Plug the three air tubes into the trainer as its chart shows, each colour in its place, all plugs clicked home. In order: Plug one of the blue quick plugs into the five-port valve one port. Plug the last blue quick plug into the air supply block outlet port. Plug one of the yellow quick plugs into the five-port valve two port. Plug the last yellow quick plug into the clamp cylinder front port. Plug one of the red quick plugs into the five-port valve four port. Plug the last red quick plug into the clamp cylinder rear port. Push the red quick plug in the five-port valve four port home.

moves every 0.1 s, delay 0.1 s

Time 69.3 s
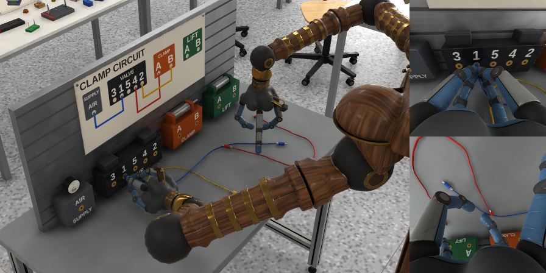C537 R549791648500600499400500502024t500478663i646500657m501522662r355500659e644693683 L445801591429517568540430559000t500506678i510497682m498487680r486503681e485727460

R510503507500482500500e505496501
R511503507500483500500
R511502507500483500500
R510502506500482500500
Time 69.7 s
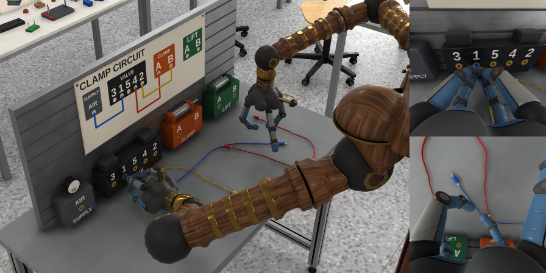C537 R554792652500600499403500475024t500478663i646500657m501522662r355500659e648691684 L445801591429517568540430559000t500506678i510497682m498487680r486503681e484727460

R510503506500482500500
R510503507500482500500
R511503507500482500500e507496501
R511503506500483500500
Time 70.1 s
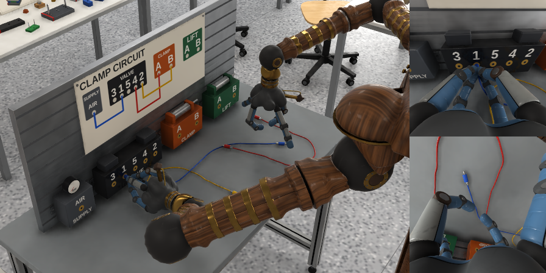C537 R558794655500600499414500448024t500478663i646500657m501522662r355500659e652691684 L445801591429517568540430559000t500506678i510497682m498487680r486503681e484727460

R510502506500483500500
R510503506500482500500
R510503507500482501500
R511503507500482501500
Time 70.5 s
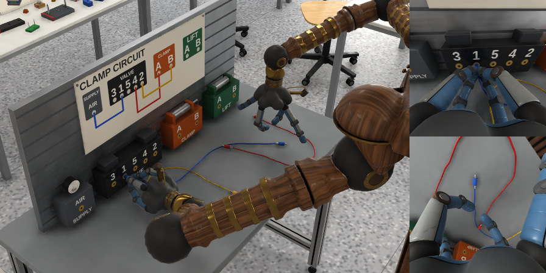C537 R562796658500600499435499424024t500478663i646500657m501522662r355500659e657690684 L445801591429517568540430559000t500506678i510497682m498487680r486503681e485727460

R511502506501482500500e504497500
R510502506501483500500e502496500
R510503506500483500500e503497500
R511503506500482500500
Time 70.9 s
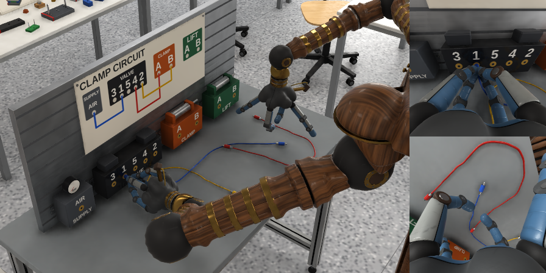C537 R567797661500600499458500409024t500478663i646500657m501522662r355500659e661688685 L445802591429517568540430559000t500506678i510497682m499487679r486503681e485727460

R510502507500482500500
R510504506500482500500
R509508506500484500500
R508515505500488500500
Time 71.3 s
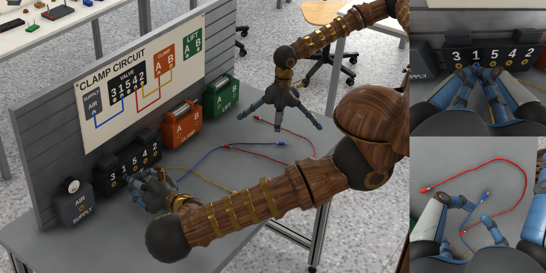C537 R570799664500600500481500402024t500478663i646500657m501522662r355500659e664688685 L445801591429517568540430559000t500506678i510497682m498487679r486503681e485727460

R505516502500492500500
R502508500
hold
hold
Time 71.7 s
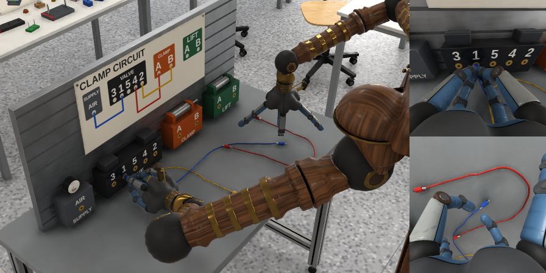C537 R572804665501600499491499400024t500478663i646500657m501522662r355500659e665691685 L445801591429517568540430559000t500506678i510497682m498487679r486503681e485727460

hold
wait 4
R505510491e497505500 Lt500498498i488503493m501508495r510497494
R509521484501500501500e496513499 L501499498t500505500i498503496m501501497r503497496
R509525485e498517499 L504498495t500512502i513503500m502492499r493497498
